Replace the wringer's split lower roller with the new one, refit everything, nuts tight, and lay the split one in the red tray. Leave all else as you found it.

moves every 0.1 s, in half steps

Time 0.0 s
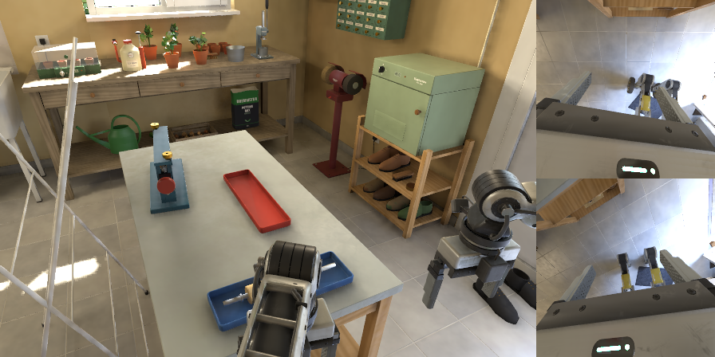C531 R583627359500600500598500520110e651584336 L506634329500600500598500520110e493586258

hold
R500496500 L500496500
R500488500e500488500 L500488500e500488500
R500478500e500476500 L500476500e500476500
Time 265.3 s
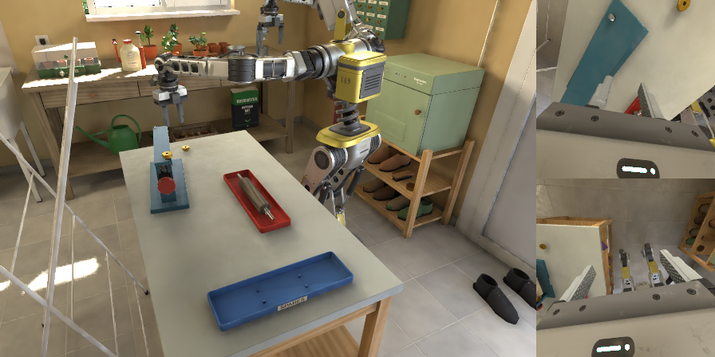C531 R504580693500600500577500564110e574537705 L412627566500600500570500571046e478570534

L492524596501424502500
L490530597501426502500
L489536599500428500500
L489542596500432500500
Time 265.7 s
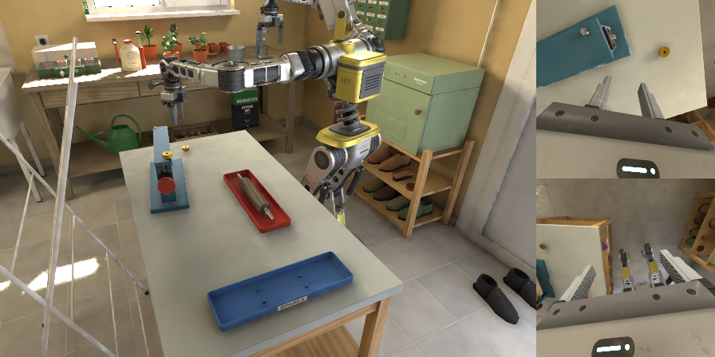C531 R504580693500600500577500564110e574537705 L410634587500600500523500597046e469579543

L490548593500438500500
L492556586500446500500
L492564582501456502500
L492574572501474502500
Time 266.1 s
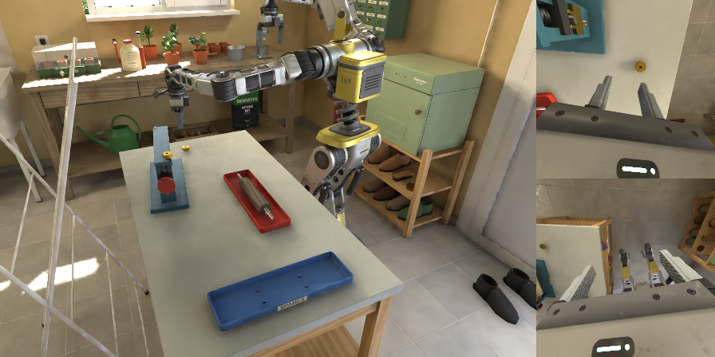C531 R504580693500600500577500564110e574537705 L408647606500600500486500599046e462590556

L495584559
L497588544
L497584527
L499564513
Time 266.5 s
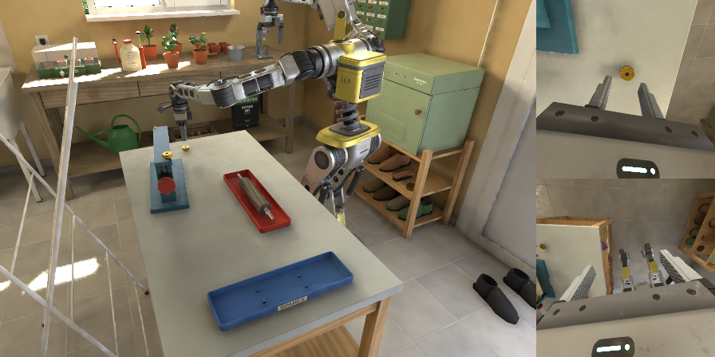C531 R504580693500600500577500564110e574537705 L407666614500600500485500599046e460599566

L499538506
L500516500
L500504500
hold
hold
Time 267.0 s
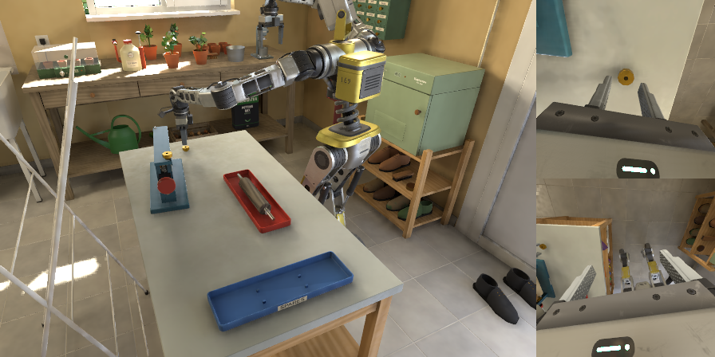C531 R504580693500600500577500564110e574537705 L407669615500600500485500599046e461601568

L500512500
L500524500
L501538502
L500542500
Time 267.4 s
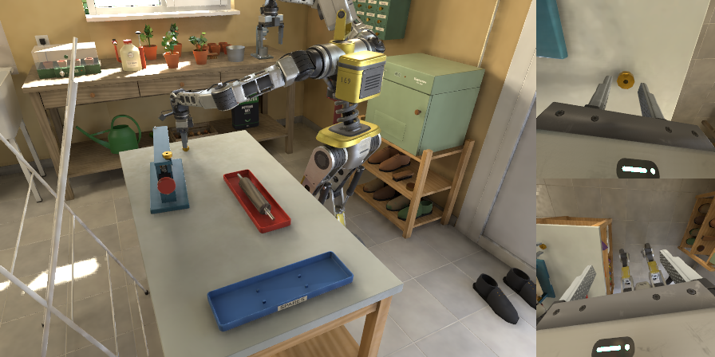C531 R504580693500600500577500564110e574537705 L407674615500600500485500599046e461603569

L500536500
L500522500
L500512500
hold
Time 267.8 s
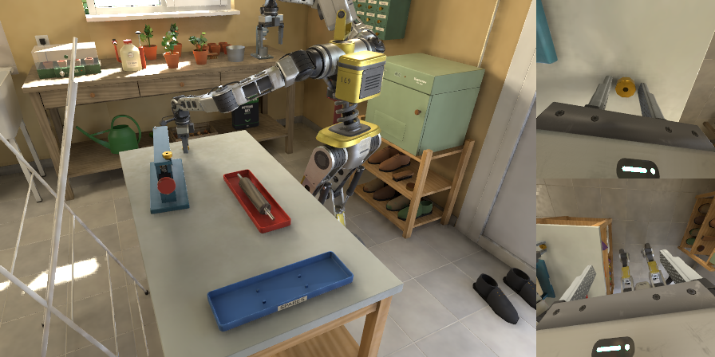C531 R504580693500600500577500564110e574537705 L407680615500600500485500599046e461606571

L500500500
L500498500500500500460
L500498500500500500460
L500500500500500500470
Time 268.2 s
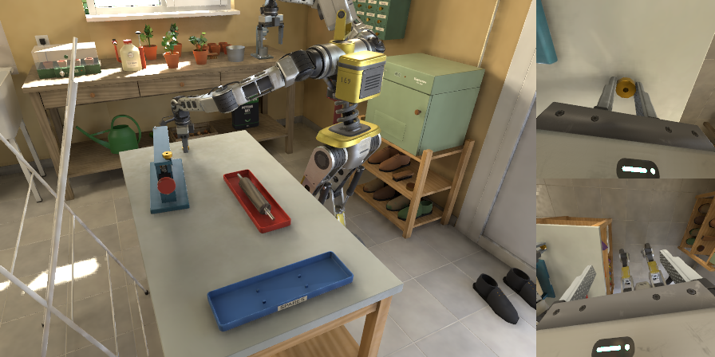C531 R504580693500600500577500564110e574537705 L407680615500600500485500599030e461606571

hold
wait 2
L500484500500496500500
L498466497500490500500
L494440487500470500500
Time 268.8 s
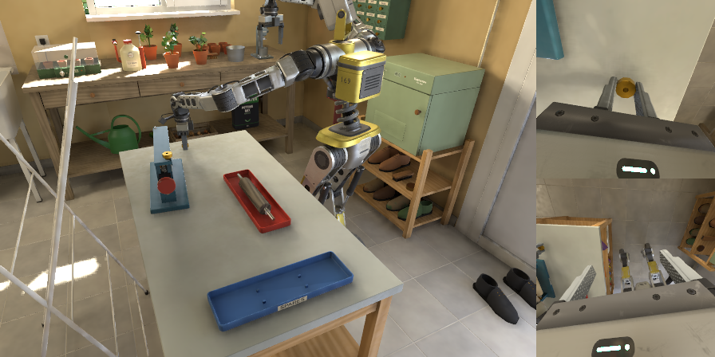C531 R504580693500600500577500564110e574537705 L407675614500600500479500598030e461604570

L491420477500446500500
L487414465500430500500
L484418460502422499500
L483424458502418499500
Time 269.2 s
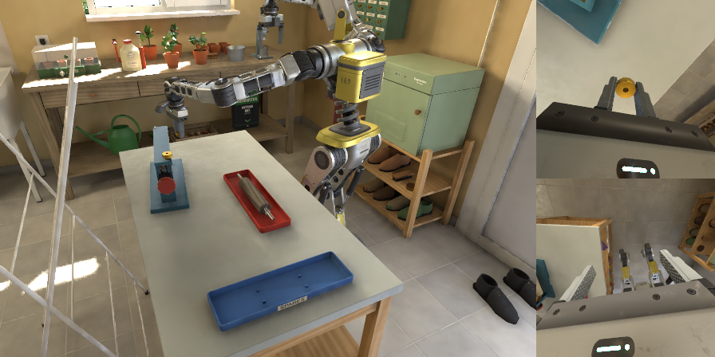C531 R504580693500600500577500564110e574537705 L404657607500600500431500572030e461597563

L484430457500418500500
L484436457500418500500e501468480
L483438456500418500500
L482440454500418500500
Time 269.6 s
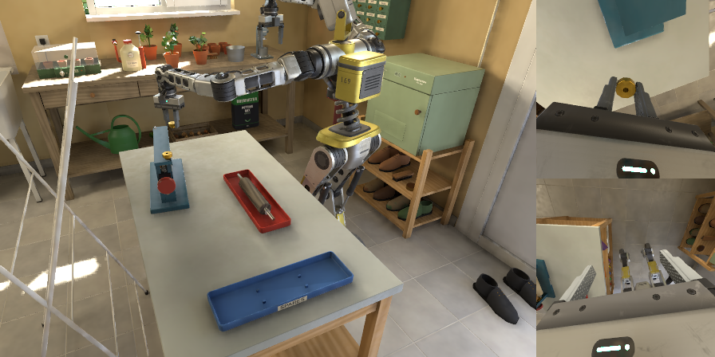C531 R504580693500600500577500564110e574537705 L400642597500600500402500518030e461591558

L481442452499418498500
L479442449499418498500
L478444447500418500500
L476446438498420501500
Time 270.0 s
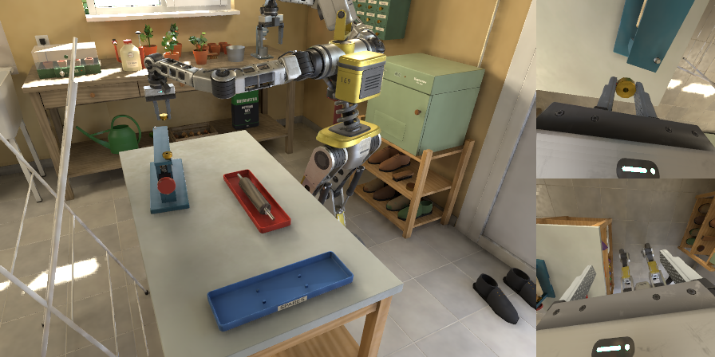C531 R504580693500600500577500564110e574537705 L396630585500600500410500457030e461587558

L474452432498424501500
L476480438500438500500
L481508452500454500500
L488524472498470501500
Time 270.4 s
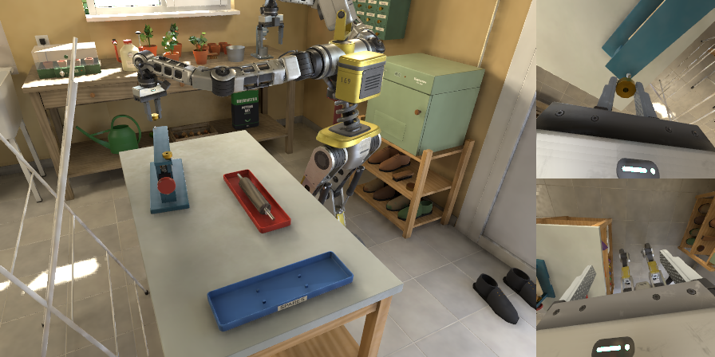C531 R504580693500600500577500564110e574537705 L391627573500600500436501423030e460585559

L495528489498482501500
L500518497500490500500
L500506500
L500500500
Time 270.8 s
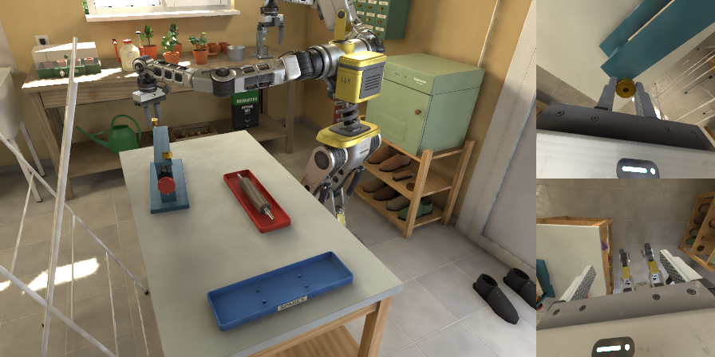C531 R504580693500600500577500564110e574537705 L391630572500600500441500419030e461586559

hold
L500500500
L500506500
L500514500
L500518500
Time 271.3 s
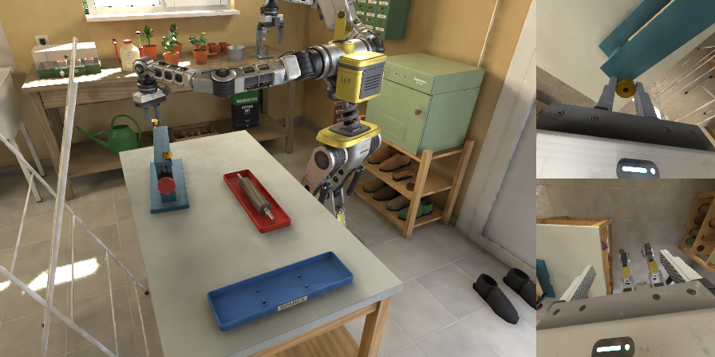C531 R504580693500600500577500564110e574537705 L391632572500600500441500419030e461587559

L500516500
hold
hold
L500502500498546501500
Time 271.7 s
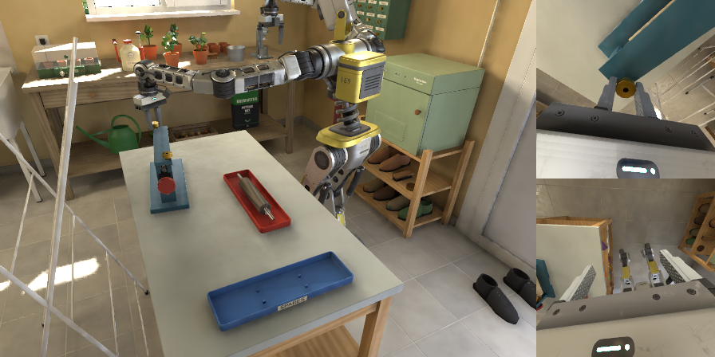C531 R504580693500600500577500564110e574537705 L391634573500600500441500419030e461587558

L500502500498590501500
L500502500500606500500
L500502500500608500500
L500502500498608501500
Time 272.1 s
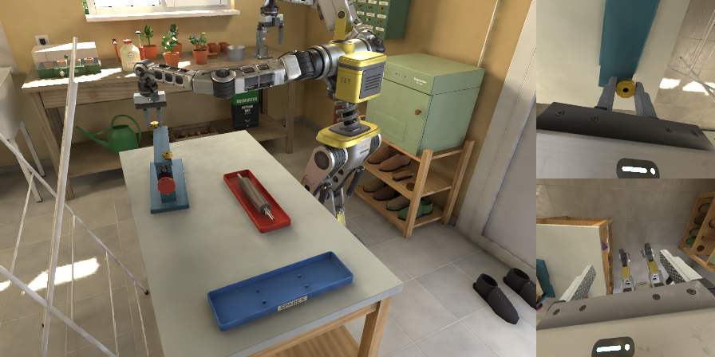C531 R504580693500600500577500564110e574537705 L391634573500600500402500480030e461587558

L500502500500608500500e500492497
L499502498500608500500
L499502498500608500500
L499502498500606500500
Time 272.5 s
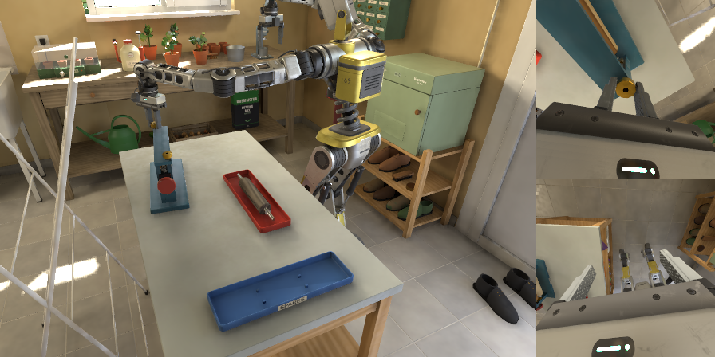C531 R504580693500600500577500564110e574536705 L391634573500600500419500558030e461586558

L500502500500606500500
L500502500500608500500
L498502501500608500500
L498502501500608500500
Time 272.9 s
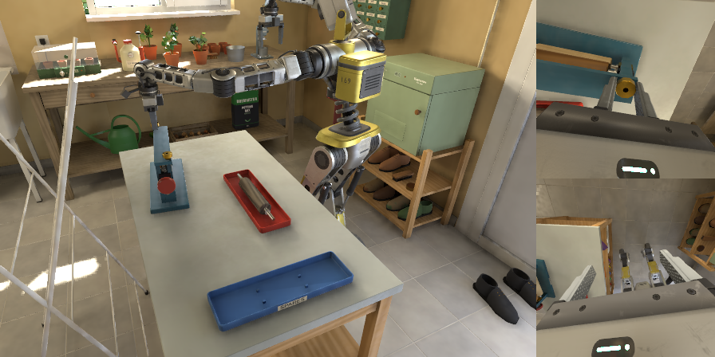C531 R504580693500600500577500564110e574537705 L391634572500600500486500599030e461586558

L498502501500608500500
L498502501500608500500
L498502501500608500500
L498502501500608500500
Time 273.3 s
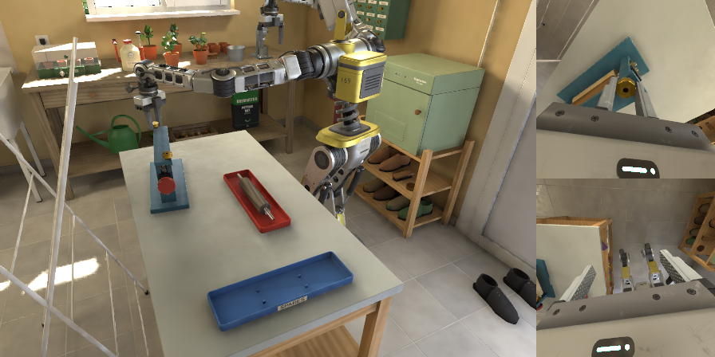C531 R504580693500600500577500564110e574537705 L391634572500600500562500578030e461587558

L498502501500608500500
L498502501502608499500
L498502501502606499500e498492501
L498502501500606500500
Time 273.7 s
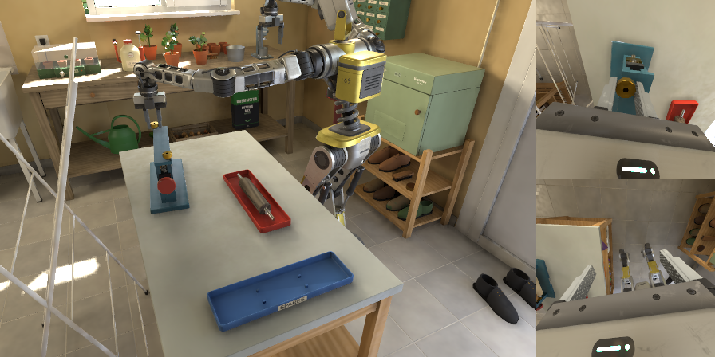C531 R504580693500600500577500564110e574537705 L391634572500600500600500508030e461586558

L498502501500608500500
L501502502500608500500
L501502502500608500500
L501502502500608500500
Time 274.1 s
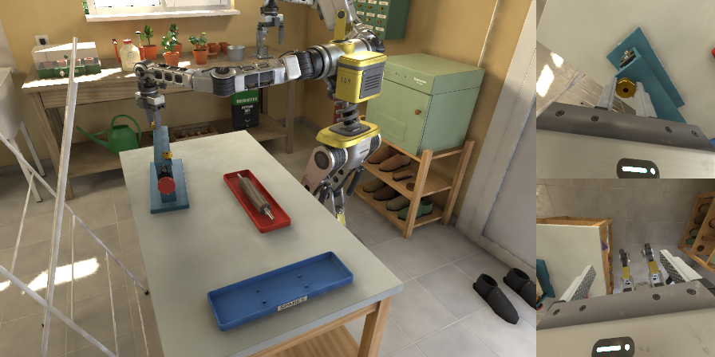C531 R504580693500600500577500564110e574537705 L391634572500600500575500433030e461585558

L501502502500608500500
L501502502499608498500
L500502500500600500500
L500502500500562500500
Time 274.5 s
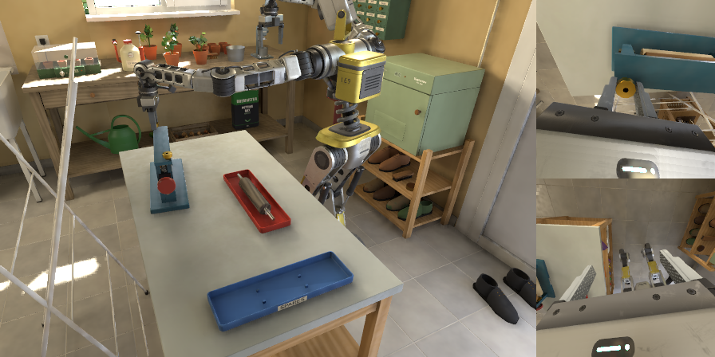C531 R504580693500600500577500564110e574537705 L391634572500600500505500400030e461586558

L500502500499522498500
hold
hold
L500502500500502500512
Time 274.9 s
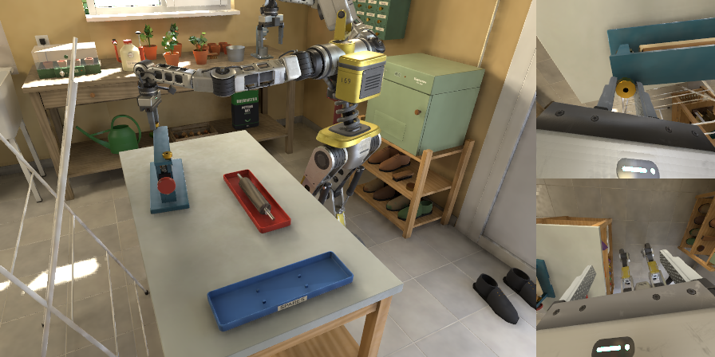C531 R504580693500600500577500564110e574537705 L391634572500600500495500400030e461586558

L500502500500496500500
L500502500500456500500
L502500499500412500500
L502498499499394498500
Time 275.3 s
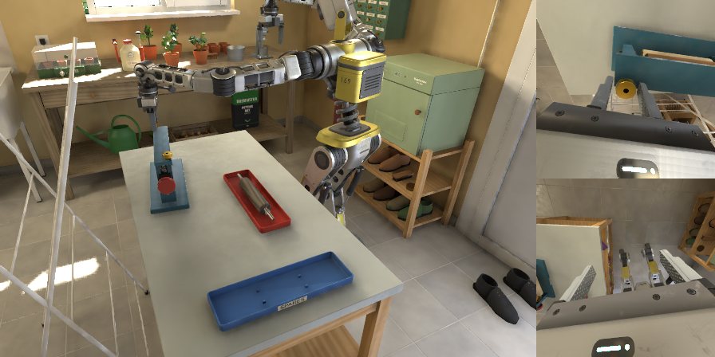C531 R504580693500600500577500564110e574537705 L391635573500600500527500404042e461586558

L500498500500390500500
L500500503500388500500e500496500
L500500500500390500500
L499500498500390500500
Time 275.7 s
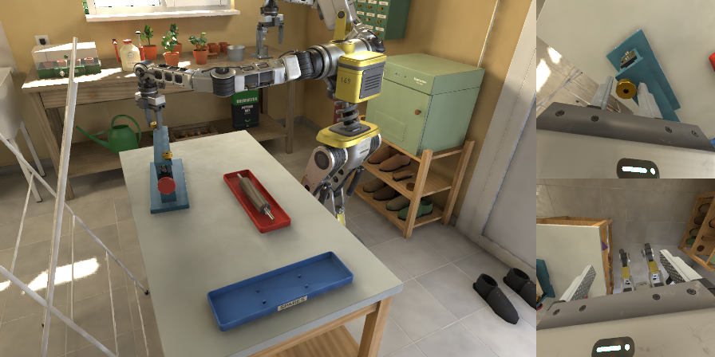C531 R504580693500600500577500564110e574537705 L391634573500600500590500456042e461586558

L502502499500390500500
L500500500500390500500
L500498500500388500500
L500500500500388500500
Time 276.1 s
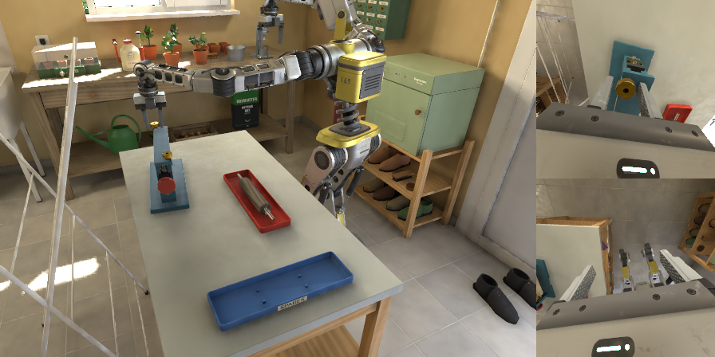C531 R504580693500600500577500564110e574537705 L391634572500600500593500537042e461586558

L500502500500390500500
L500500500500390500500
L501500502500390500500
L501500502500390500500e500494497
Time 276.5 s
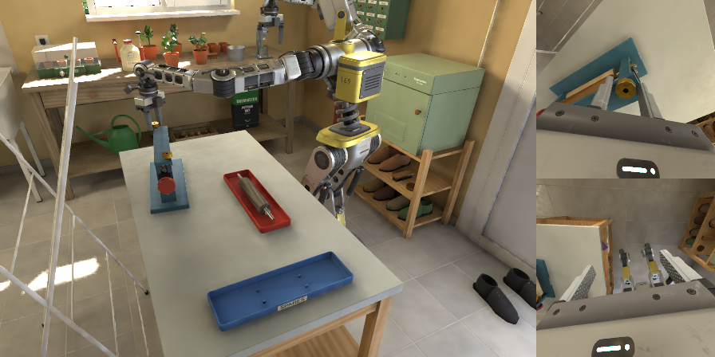C531 R504580693500600500577500564110e574537705 L391634573500600500535500594042e461587558

L500500500500390500500
L499500498500390500500
L500502500500390500500
L500500500500388500500
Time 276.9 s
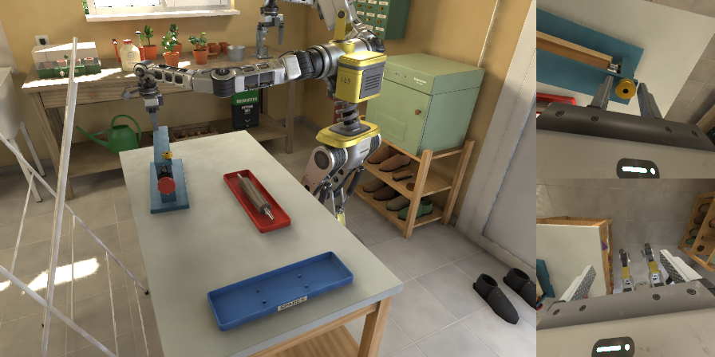C531 R504580693500600500577500564110e574537705 L391634573500600500454500589042e461586558

L500500500500388500500
L500500500500390500500
L500500500500390500500
L500500500501390502500
